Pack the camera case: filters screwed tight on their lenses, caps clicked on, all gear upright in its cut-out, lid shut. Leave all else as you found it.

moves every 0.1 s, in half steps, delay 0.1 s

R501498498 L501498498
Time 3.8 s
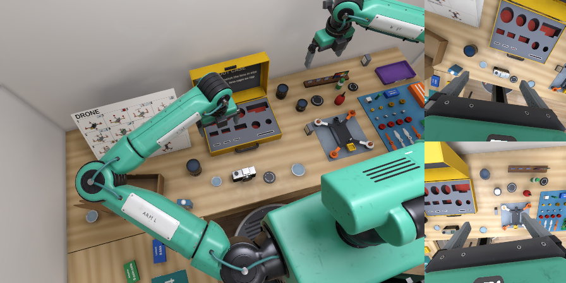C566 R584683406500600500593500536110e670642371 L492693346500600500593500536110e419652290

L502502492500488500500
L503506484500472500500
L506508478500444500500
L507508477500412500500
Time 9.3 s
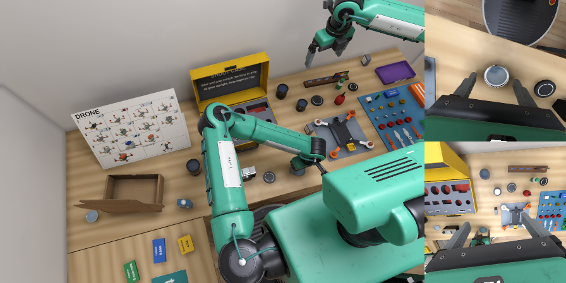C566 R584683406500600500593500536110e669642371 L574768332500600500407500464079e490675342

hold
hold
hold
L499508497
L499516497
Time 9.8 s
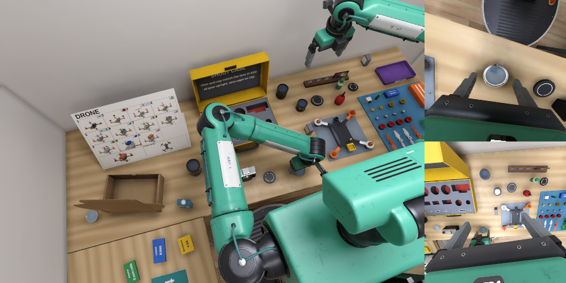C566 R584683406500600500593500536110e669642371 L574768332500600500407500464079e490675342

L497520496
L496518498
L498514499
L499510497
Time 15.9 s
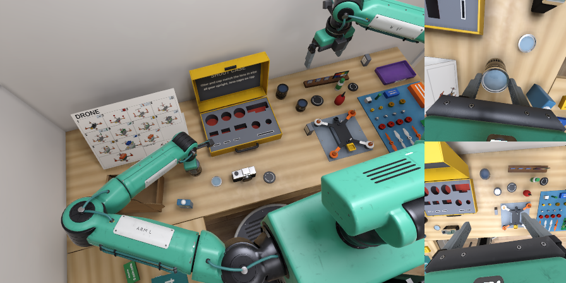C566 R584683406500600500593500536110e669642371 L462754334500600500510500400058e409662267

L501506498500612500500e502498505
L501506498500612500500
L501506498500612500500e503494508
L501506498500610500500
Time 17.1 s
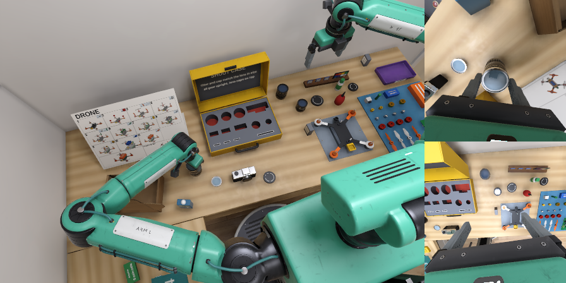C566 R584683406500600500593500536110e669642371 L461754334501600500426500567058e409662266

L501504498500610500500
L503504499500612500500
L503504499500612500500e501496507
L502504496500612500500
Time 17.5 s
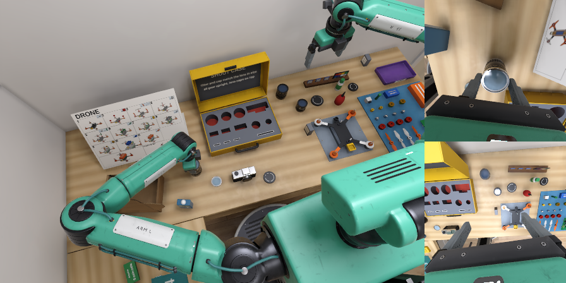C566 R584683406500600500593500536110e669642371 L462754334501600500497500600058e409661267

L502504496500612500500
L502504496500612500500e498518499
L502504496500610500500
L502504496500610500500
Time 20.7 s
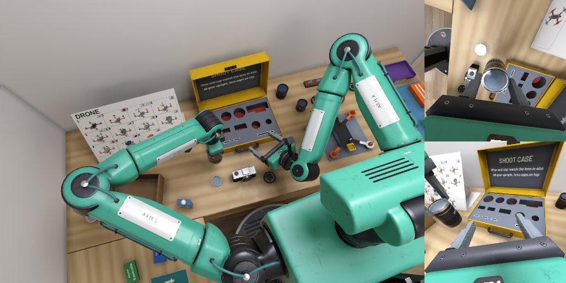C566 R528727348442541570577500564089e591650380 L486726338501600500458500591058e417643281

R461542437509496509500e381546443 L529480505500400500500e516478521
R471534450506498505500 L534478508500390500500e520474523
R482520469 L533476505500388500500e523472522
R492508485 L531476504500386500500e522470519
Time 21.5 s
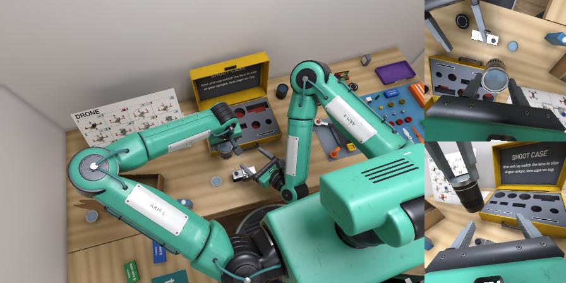C566 R519736336438534571576500566089e562658366 L497719340501600501408501460058e426632289

L540472504500386500500e538458523
R504498497 L546470506500388500500e546454524
L550474506500394500500e551456527
L552490507500414500500e552466534
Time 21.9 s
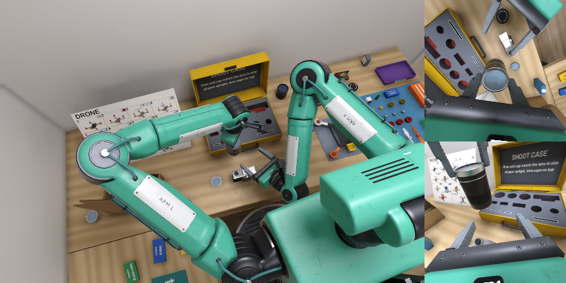C566 R519736336438534571575500566089e562657366 L505714342500600500467500406058e434623294

L548512507500438500500
L530548503500466500500
L513570500500486500500
L503564499
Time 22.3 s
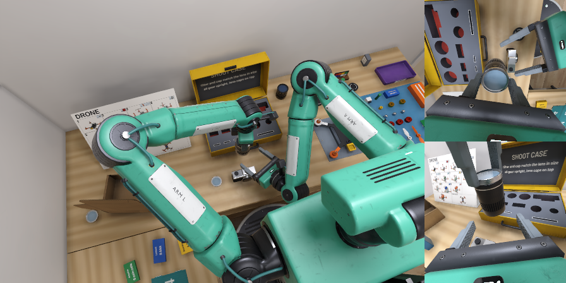C566 R520736336438534571575500566089e562658366 L513720343499600500505500400058e443618301

L501542498
L502518496
hold
hold
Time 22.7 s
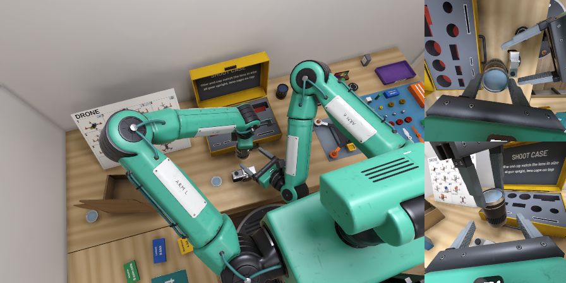C566 R519736336438534571575500566089e562658366 L513729343500600500505500400058e445623307

hold
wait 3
R505496498
L503494499500498500500
hold
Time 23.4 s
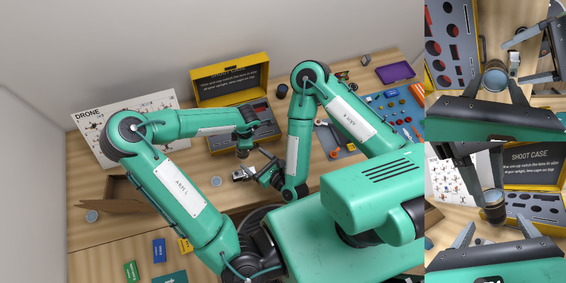C566 R520736336438534571575500566089e562657366 L513728343500600500505500400058e445623307

hold
R500500500
R493504510
R483508521
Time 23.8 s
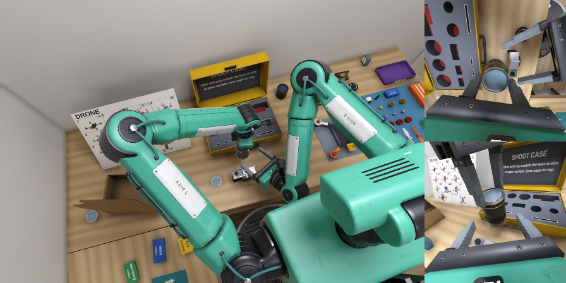C566 R519736336438534571575500566089e563657367 L513728343500600500506500400058e445623306

R473510534502500501500e502478496
R468514540e497472492
R470514534503500499500e494478490
R479510525e496488494
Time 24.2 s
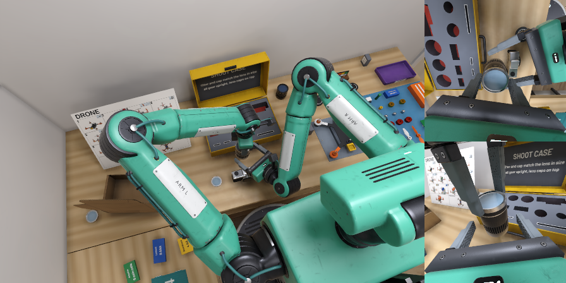C566 R513739344438533571576499566089e563654366 L513728343500600500506500400058e445623306

R488508516e499492497
R493504510e501496498
R497500505e504498502
Re504500502
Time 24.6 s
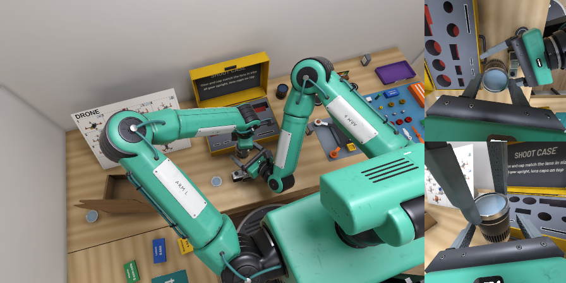C566 R510740347438533572575499566089e562652365 L513728343500600500506500400058e444623306

hold
R504500497499500502460
R503498499499500502460
R503498499500500500460
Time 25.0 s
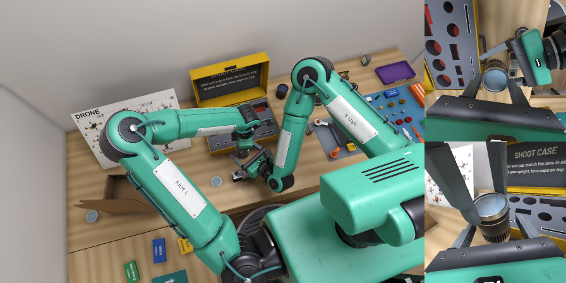C566 R510740347438533572576499566075e562652365 L513728343500600500506500400058e444623306

R501498498500500500460
R501498498500500500490
R503498499500500500490
R503498499500500500490
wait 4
L501496498500532500500
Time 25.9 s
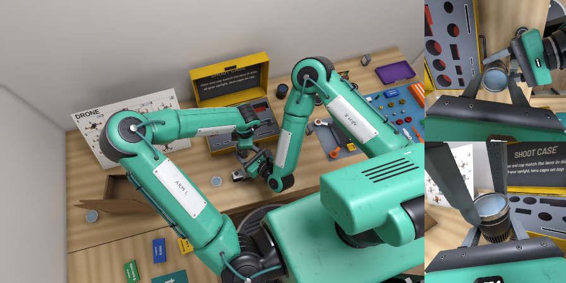C566 R510740347438533571576499566058e562652365 L513728343500600500506500400058e444623306

L501496498500564500500e491514500
L501498498500588500500
L504496497499600502500
R504498497502500501500 L504496497499606502500
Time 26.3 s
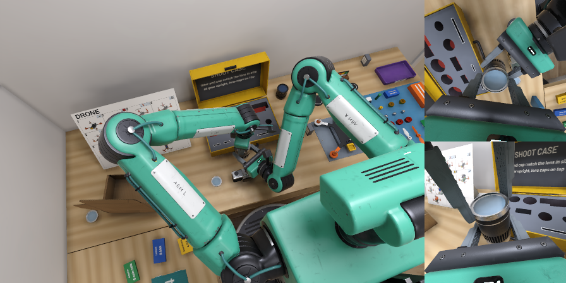C566 R510740347438533571576499566058e562652365 L513728343500600500468500405058e443625306

L504496497500608500500e486526502
L501498498500608500500
L501496498499608502500e490520502
R503498499 L503496499499608502500
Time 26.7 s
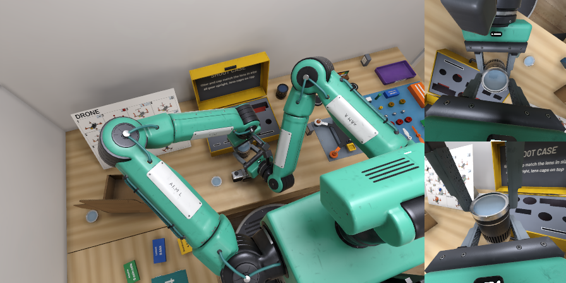C566 R510740347438533572576499566058e562652365 L513728343501600500410501456058e439631306

L503496499501608503500e490520502
L503496499502608501500
L502496496499608502500e493516501
L501496498499610502500
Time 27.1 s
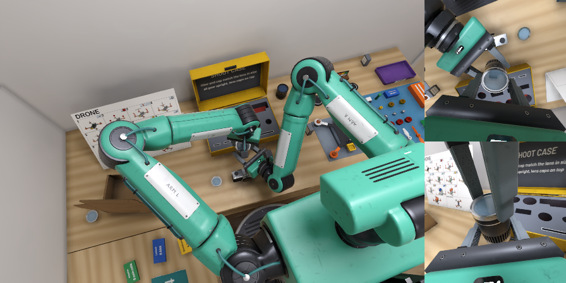C566 R510740347438532572576499566058e562652365 L513728343501600500405501532058e437635306

L503496499500610500500e493518501
L503496499500608500500
L503496499500608500500e495516502
L504498497500608500500
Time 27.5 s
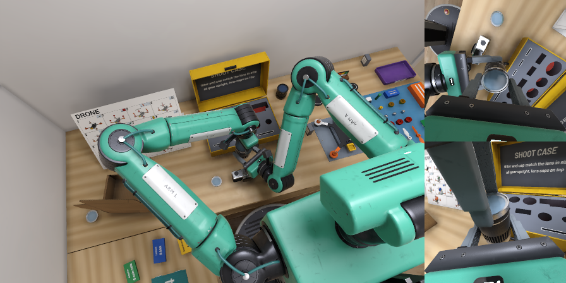C566 R510740347438533572576499566058e562652365 L513728343501600500456500590058e435639306

L504496497500608500500e496514500
L504496497499608502500
L503496499499608502500
L503496499497608501500e495514502
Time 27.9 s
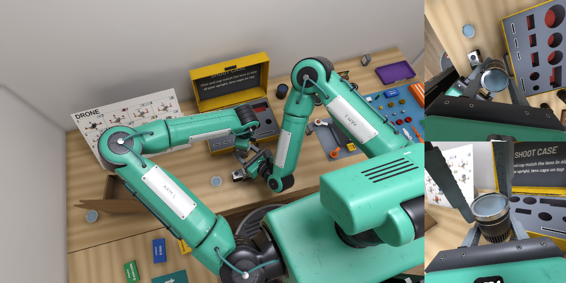C566 R510740347438533572576499566058e562652365 L513728343501600500533500594058e434641306

L501496498497610501500
L502496496499610502500e497508501
L502496496499608502500
L504496497499608502500
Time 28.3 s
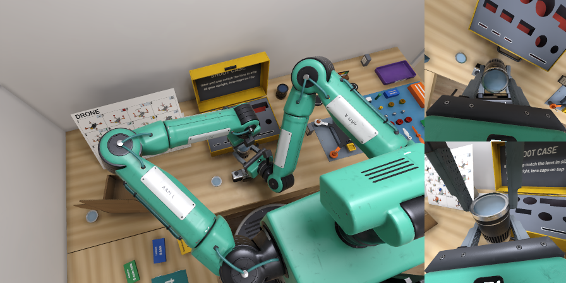C566 R510740347438533572575499566058e562652365 L513728343501600500590499543058e433644306

L503496499499608502500e498512504
L503496499499608502500
L503496499499606502500e498510504
L503496499499596502500
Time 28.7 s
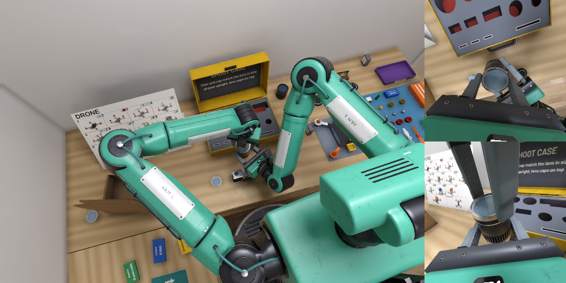C566 R510740347438532572576499566058e562652365 L513728343500600499594499467058e432647307

L501496498502580501500e498504499
L501496498502546501500
L504496497500516500500
hold
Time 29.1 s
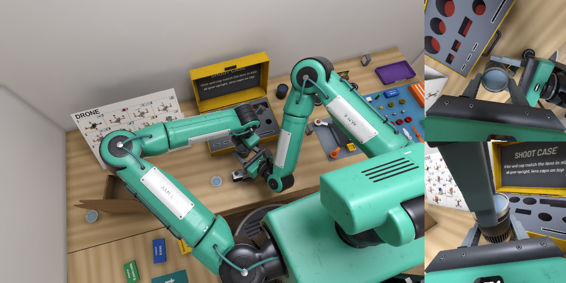C566 R510740347438532572575499566058e562652365 L513728343500600500562500422058e432648307

L503496499
L503498499500502500513
hold
hold
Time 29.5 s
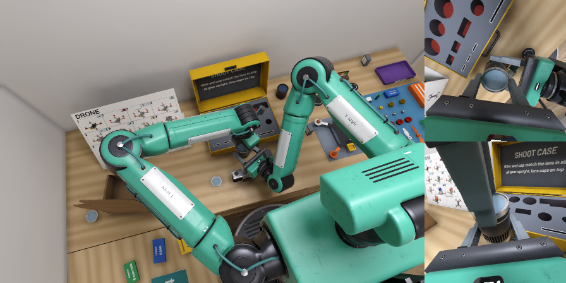C566 R510741347438533572576499566058e562652365 L513728343500600500561500421066e432648307

hold
L504498497502494501500
L504498497500466500500
L501500498500434500500e502496501
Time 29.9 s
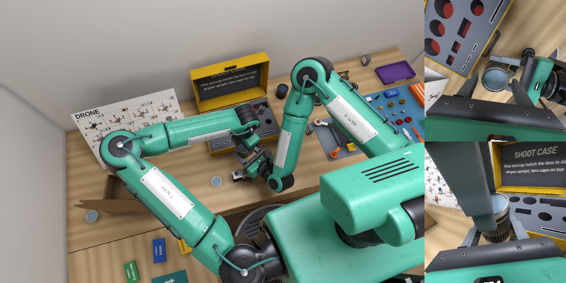C566 R510741347438533572576499566058e562652365 L513728343500600500562500422071e432648307

L501500498500408500500
L503498499500394500500e504488500
L504498497500386500500
L503498499500384500500
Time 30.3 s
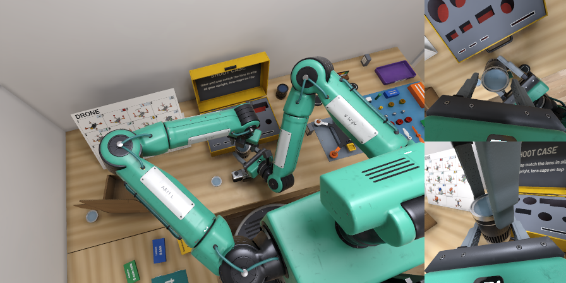C566 R510741347438533572576499566058e562652365 L513728343500600499596500471071e433646307

L503498499500384500500e503488499
L503498499501388498500
L504498497500400500500
L504498497500416500500e504492502
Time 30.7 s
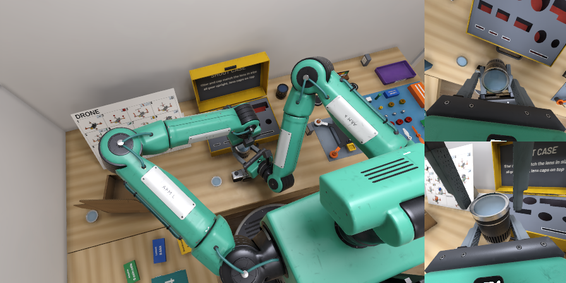C566 R510741347438533572576499566058e562652365 L513728343501600499586500551071e433644307

L503498499500450500500
hold
L503498499500498500500
hold
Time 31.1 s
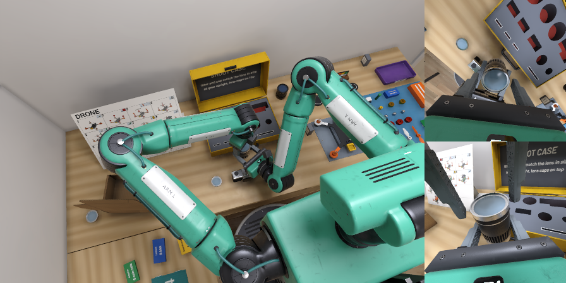C566 R510741347438533572576499566058e562652365 L513728343501600499559500580071e434643307

hold
L503498499502500501500
L503496499504500500460
L503496499504500500460
L503496499502500501460
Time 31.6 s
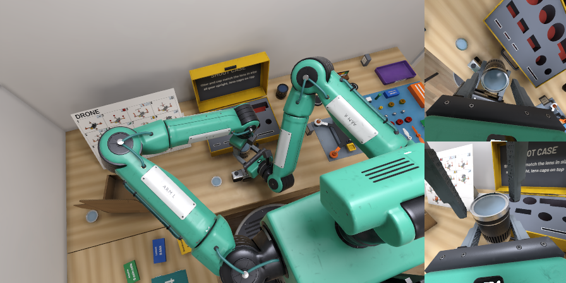C566 R510741347438533572576499566058e562652365 L513728343501600501559499581061e433642306

L503498499500500500490
L503498499500506500490
L503498499500532500490
L503498499500562500500
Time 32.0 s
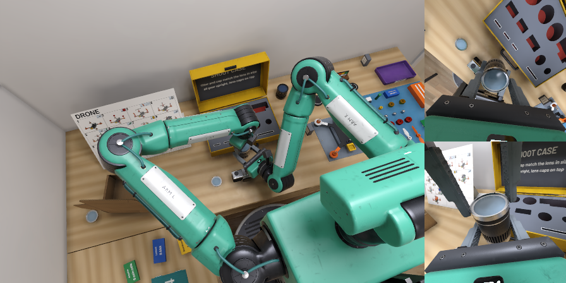C566 R510741347438533572576499566058e562652365 L513728343501600501560499580058e433642306

L503498499500586500500e496512500
L503498499500602500500
L503498499500610500500e497512501
L504498497500610500500
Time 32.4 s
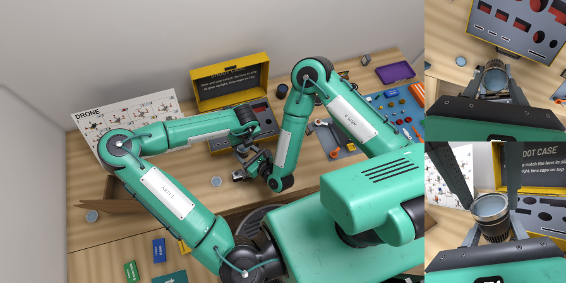C566 R510741347438533572576499566058e562652365 L513728343502600500594498534058e432645306

L504496497500610500500
L504498497499608502500e498512504
L503498499500598500500
L503498499500582500500
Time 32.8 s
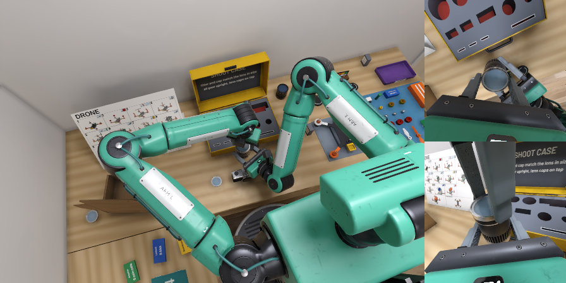C566 R510741347439533572576499565058e562652365 L513728343502600499590498457058e432647306

L501498498500552500500
hold
L503498499502506501500
hold
